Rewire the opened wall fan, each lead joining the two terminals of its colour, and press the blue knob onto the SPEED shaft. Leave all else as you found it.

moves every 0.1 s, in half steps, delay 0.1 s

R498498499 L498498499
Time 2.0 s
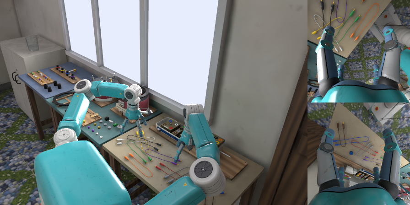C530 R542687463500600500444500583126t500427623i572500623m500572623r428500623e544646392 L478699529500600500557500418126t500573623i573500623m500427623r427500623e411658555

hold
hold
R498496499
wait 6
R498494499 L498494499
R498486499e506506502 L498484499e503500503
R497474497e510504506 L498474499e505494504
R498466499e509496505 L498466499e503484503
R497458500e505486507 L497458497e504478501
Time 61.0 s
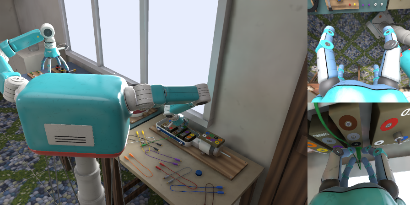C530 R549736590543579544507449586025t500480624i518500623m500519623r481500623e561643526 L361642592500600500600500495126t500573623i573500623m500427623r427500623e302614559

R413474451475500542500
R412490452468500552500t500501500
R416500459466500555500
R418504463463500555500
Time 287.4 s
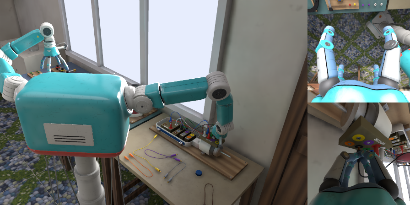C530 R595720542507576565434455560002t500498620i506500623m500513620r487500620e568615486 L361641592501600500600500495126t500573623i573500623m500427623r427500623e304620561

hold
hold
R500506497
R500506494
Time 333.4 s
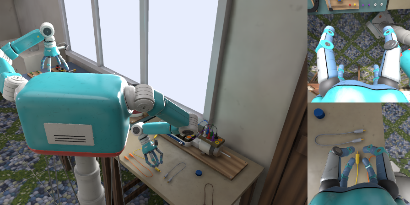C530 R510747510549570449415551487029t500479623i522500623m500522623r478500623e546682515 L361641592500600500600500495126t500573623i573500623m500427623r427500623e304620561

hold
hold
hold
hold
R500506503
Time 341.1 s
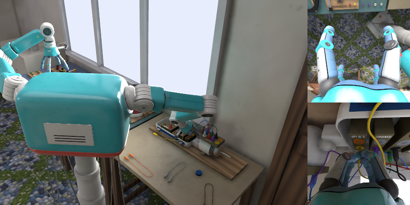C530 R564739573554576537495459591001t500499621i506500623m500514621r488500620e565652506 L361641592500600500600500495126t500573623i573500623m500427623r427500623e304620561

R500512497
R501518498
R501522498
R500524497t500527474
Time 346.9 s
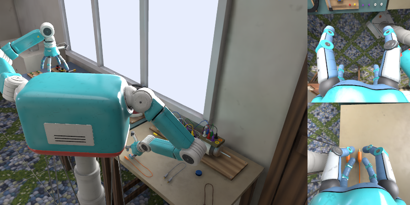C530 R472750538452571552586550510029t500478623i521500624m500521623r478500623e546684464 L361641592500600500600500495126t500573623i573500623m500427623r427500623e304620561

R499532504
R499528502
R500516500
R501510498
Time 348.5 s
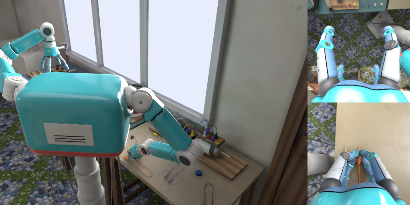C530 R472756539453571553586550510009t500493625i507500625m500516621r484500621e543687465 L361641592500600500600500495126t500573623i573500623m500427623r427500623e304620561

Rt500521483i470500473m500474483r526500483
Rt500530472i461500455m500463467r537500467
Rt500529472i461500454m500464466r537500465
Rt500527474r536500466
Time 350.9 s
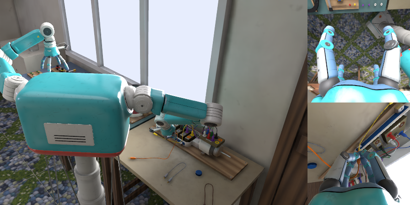C530 R535728552536585538553448567002t500497620i506500622m500513620r487500620e567651492 L361641592500600500600500495126t500573623i573500623m500427623r427500623e304620561

R584494568469476450500
R576512565472480460500
R569532555477484469500
R555540534486490480500t500520484i467500469m500471478r529500478
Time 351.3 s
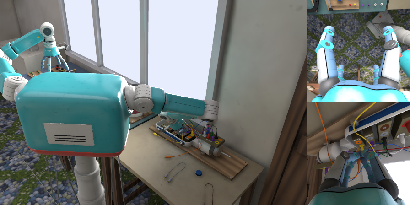C530 R552731565556578528526452584002t500497620i506500622m500513620r487500620e565656502 L361641592500600500600500495126t500573623i573500623m500427623r427500623e304620561

R538530520494496492500t500522481i464500463m500468473r532500473
R521516510i465500464m500469474r531500474
R509504502t500518485i469500471m500473480r527500480
hold
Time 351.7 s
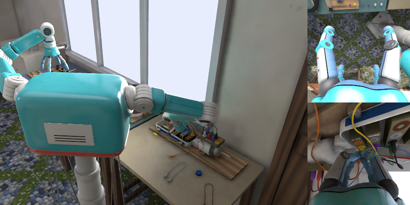C530 R558735568559577526522453586002t500497620i506500622m500513620r487500620e564658504 L361641592500600500600500495126t500573623i573500623m500427623r427500623e304620561

hold
hold
hold
hold
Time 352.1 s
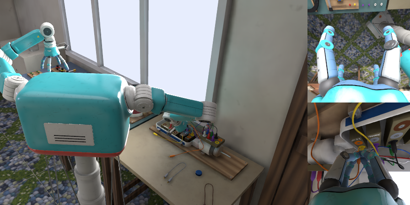C530 R558735568559577527522453585002t500497620i506500622m500513620r487500620e564658504 L361641592500600500600500495126t500573623i573500623m500427623r427500623e304620561

hold
hold
hold
hold
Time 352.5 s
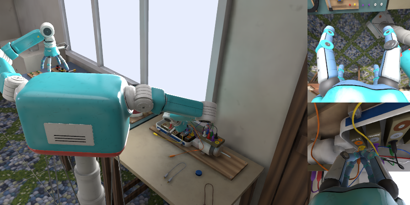C530 R558735568559577527522453585002t500497620i506500622m500513620r487500620e564658504 L361641592500600500600500495126t500573623i573500623m500427623r427500623e304620561

hold
hold
hold
hold
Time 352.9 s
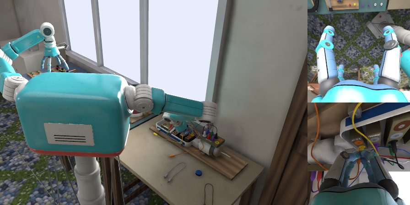C530 R558735568559577527522453585002t500497620i506500622m500513620r487500620e564658504 L361641592500600500600500495126t500573623i573500623m500427623r427500623e304620561

hold
hold
R500504500500498497500
R500510500
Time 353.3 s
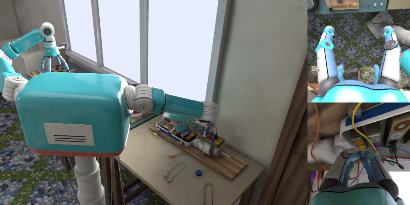C530 R558736568559576527522453586002t500497620i506500622m500513620r487500620e564658504 L361641592500600500600500495126t500573623i573500623m500427623r427500623e304620561

R500512500500498497500
R498512499
R500510497
R500508497
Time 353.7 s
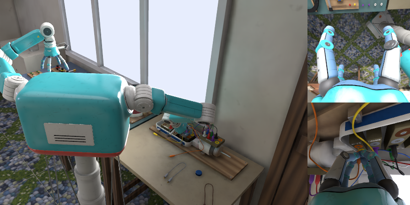C530 R558739568560575527520453586002t500497620i506500622m500513620r487500620e563660504 L361641592500600500600500495126t500573623i573500623m500427623r427500623e304620561

R500508500
R500508500
Rt500520484i467500469m500471478r529500478
Rt500522481i464500463m500468473r532500473
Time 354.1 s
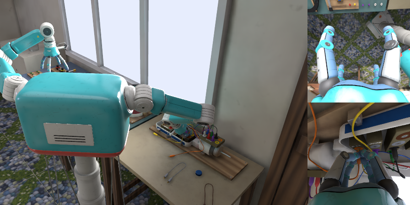C530 R558740568560575527520453586002t500497620i506500622m500513620r487500620e563661504 L361641592500600500600500495126t500573623i573500623m500427623r427500623e304620561

Rt500525477i462500457m500465468r535500468
Rt500526476i461500455m500464466r536500466
hold
hold
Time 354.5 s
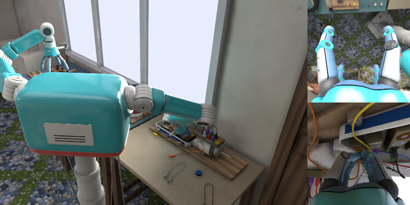C530 R558740568560575527520453586002t500498620i505500622m500513620r487500620e563661504 L361641592500600500600500495126t500573623i573500623m500427623r427500623e304620561

R498502499500500500500
R498502499501500498500
R498506499
R498510499
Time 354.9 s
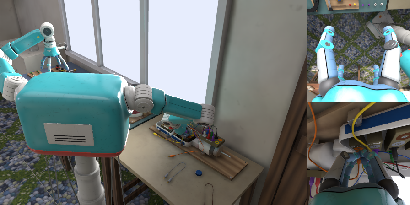C530 R558740568561574528520452585002t500498620i505500622m500513620r487500620e562662504 L361641592500600500600500495126t500573623i573500623m500427623r427500623e304620561

R498516499
R497516497
R497518497499500502500
R498520499
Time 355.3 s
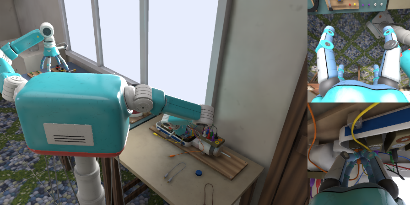C530 R558741568562573528519451585002t500498620i505500622m500513620r487500620e562663504 L361641592501600500600499495126t500573623i573500623m500427623r427500623e304620561

R501522498
R504520501
R503522500
R500526500
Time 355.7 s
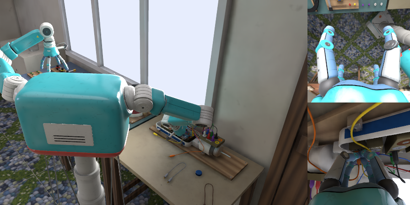C530 R558742568562573528519451585002t500498620i505500622m500513620r487500620e561664504 L360641591501600500600499495126t500573623i573500623m500427623r427500623e304620561

hold
hold
hold
R500514500e500498506
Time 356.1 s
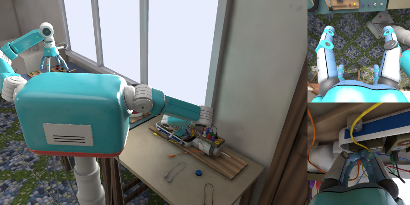C530 R558742568563573528519451585002t500498620i505500622m500513620r487500620e561664504 L360641591501600500600499495126t500573623i573500623m500427623r427500623e304620561

R500502500
R500498500
R500494500
hold
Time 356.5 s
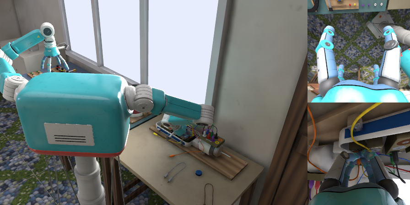C530 R558742568561574527520452586002t500498620i505500622m500513620r487500620e562663505 L361641592500600500600500495126t500573623i573500623m500427623r427500623e304620561

Rt500523479i463500460m500466470r534500470
R500496500t500515487i471500473m500473480r527500480
Rt500498498i493500492m500490495r510500495
R500498500t500485503i511500500m500504502r496500502
Rt500485504i513500501m500506503r494500503
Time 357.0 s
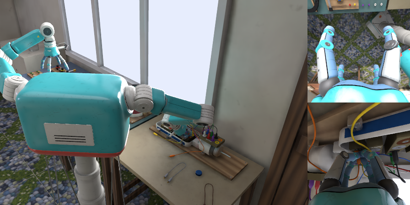C530 R558742568561574527520452586004t500495619i507500621m500513621r486500621e562663505 L361641592500600500600500495126t500573623i573500623m500427623r427500623e304620561

Rm500506503r494500503
Rt500493502m500505502r495500502
Rt500493502m500502501
Rt500493502i504500502r500500499
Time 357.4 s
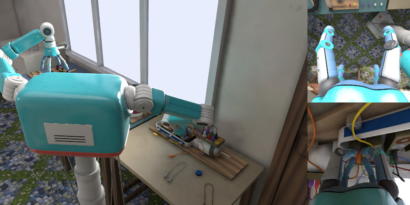C530 R558741568561574528520452585020t500485622i516500622m500519624r480500624e562662505 L361641592500600500600500495126t500573623i573500623m500427623r427500623e304620561

Rt500493503i504500502m500499500
Rt500492503i505500502r502500500
R500500494t500492503r501500500
R491492489t500492503
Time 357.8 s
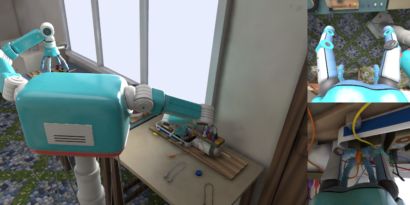C530 R558741569561574528520452585022t500484622i517500623m500519624r481500623e562662505 L361641592500600500600500495126t500573623i573500623m500427623r427500623e304620561

R478478483497500503500t500492503i502500501
R461466469493500515500t500494502i499500500
R450460457485500529500t500501500i498500499
R453470451475498547500t500504499
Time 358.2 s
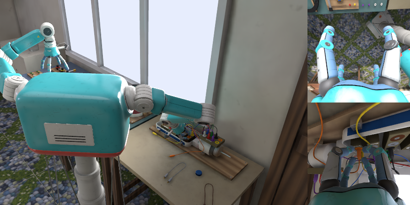C530 R552736564555580525523457587029t500476625i520500624m500519624r481500623e565657503 L361641592500600500600500495126t500573623i573500623m500427623r427500623e304620561

R461486450469498558500t500502498i502500499m500503499r497500500
R468496454468498562500m500503500
R471502457468498565500
R474506456468498565500
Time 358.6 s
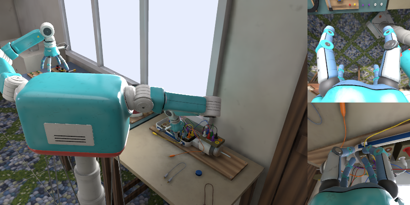C530 R543734553517598505533489594029t500478623i521500623m500521623r479500623e568644498 L361641592500600500600500495126t500573623i573500623m500427623r427500623e304620561

R476512458468498565500
R476518458469498566500
R474526459472498566500
R478538465473498561500
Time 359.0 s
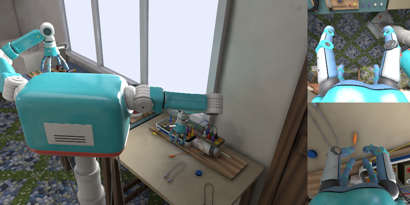C530 R537738544471594483528526592030t500478623i522500623m500521623r478500623e568646497 L361641592500600500600500495126t500573623i573500623m500427623r427500623e304620561

R481548470476498556500
R487546481486498535500
R494536492
R497518497
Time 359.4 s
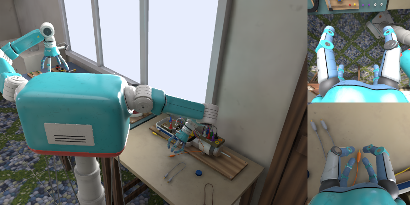C530 R533747539442576471516546588030t500478623i522500623m500521623r478500623e564660499 L361641592500600500600500495126t500573623i573500623m500427623r427500623e304620561

hold
hold
hold
hold
R503506500
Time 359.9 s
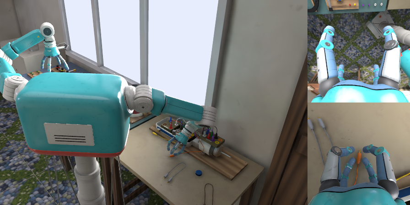C530 R532749539443577470516546588030t500478623i522500623m500521623r478500623e564661499 L361641592500600500600500495126t500573623i573500623m500427623r427500623e304620561

R503516500
R503526500
R502532501500502500500
R502526501
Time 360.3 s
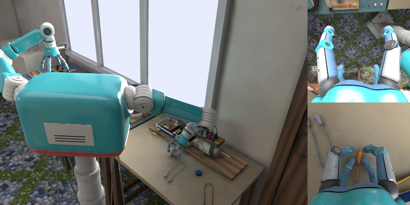C530 R533754539443576471516546587030t500478623i522500623m500521623r478500623e562665500 L361641592500600500600500495126t500573623i573500623m500427623r427500623e304620561

R500516500
R500512497t500504500i497500500m500497500r502500501
Ri496500500m500498501
Rt500504500i496500500m500501501r498500502
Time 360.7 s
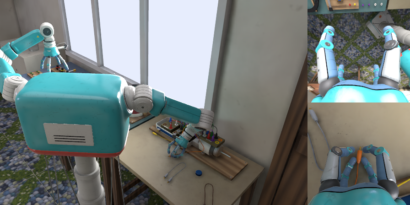C530 R533755540443577471517545588021t500481623i520500623m500515621r484500621e561666501 L361641592500600500600500495126t500573623i573500623m500427623r427500623e304620561

Rt500504500i496500500m500505502r494500502
Rt500504500i496500500
Rt500504500i496500500
Rt500504500i495500500
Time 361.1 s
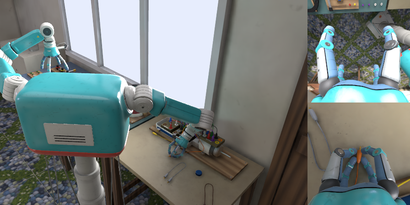C530 R533755540443577471517545588016t500485623i516500623m500515621r484500621e561666501 L361641592500600500600500495126t500573623i573500623m500427623r427500623e304620561

Rt500504500i495500500
Rt500504500i495500500
Rt500504500i495500500
Rt500504500i495500500
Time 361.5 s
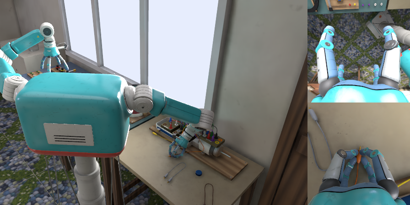C530 R533755540443577471517545588012t500490623i511500623m500515621r484500621e561666501 L361641592500600500600500495126t500573623i573500623m500427623r427500623e304620561

Rt500504500i495500500
Rt500504500
Rt500505500i499500499
Rt500506496i489500494m500495498r504500499
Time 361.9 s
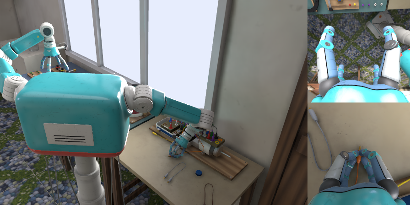C530 R533755540443577471517545588009t500493624i509500624m500516621r484500621e561666501 L361641592500600500600500495126t500573623i573500623m500427623r427500623e304620561

Rt500505496
hold
hold
hold
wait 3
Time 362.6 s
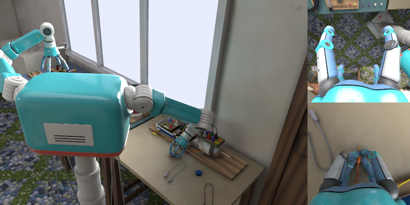C530 R533755540442576471516545588007t500494622i509500624m500515621r485500621e561667501 L361641592500600500600500495126t500573623i573500623m500427623r427500623e304620561

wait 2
Rt500502499i495500497m500498499r502500499
Rt500500501i499500500m500499500r501500500
R500506494t500498500i502500500m500502500r498500500
Rt500497499i503500500m500503500r497500500
Rt500497499i503500500m500504500r496500500
Rr496500501
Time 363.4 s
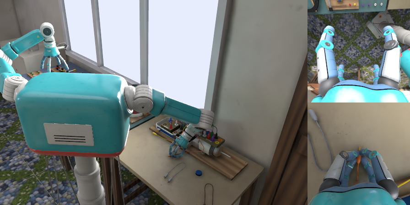C530 R533756540442577471516545588010t500492622i511500623m500515620r485500620e561667501 L361641592500600500600500495126t500573623i573500623m500427623r427500623e304620561

Rm500504502
Rm500505502r495500502
Rm500506503r494500503
R500502494
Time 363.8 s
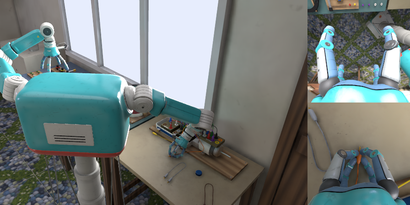C530 R533756540443577471516545588011t500490622i512500624m500515620r484500619e561667501 L361641592500600500600500495126t500573623i573500623m500427623r427500623e304620561

Rt500503501i494500499m500508504r491500504
Rm500507503r492500504
Rt500503501i494500499
Rt500504500i499500499r493500503
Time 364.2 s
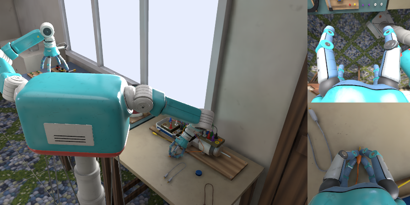C530 R533756539443577471517545588010t500492623i509500624m500516620r484500620e561666501 L361641592500600500600500495126t500573623i573500623m500427623r427500623e304620561

R498504496t500502499i497500498m500504502r495500502
Rt500505497i490500495m500497500r503500500
Rt500505497i489500495m500496500r504500500
Rt500505497m500496499
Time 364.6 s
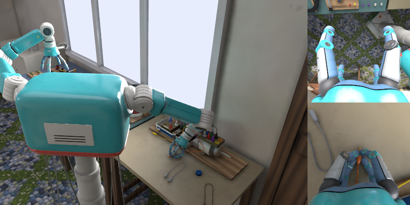C530 R533755539443577471517545588008t500494623i509500623m500516621r484500620e561666501 L361641592500600500600500495126t500573623i573500623m500427623r427500623e304620561

Ri489500495
Rt500505497
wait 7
Rt500502499i495500498m500499500r501500500
Rt500499500i499500500m500499500r501500500
Rt500498500i502500500m500502500r498500500
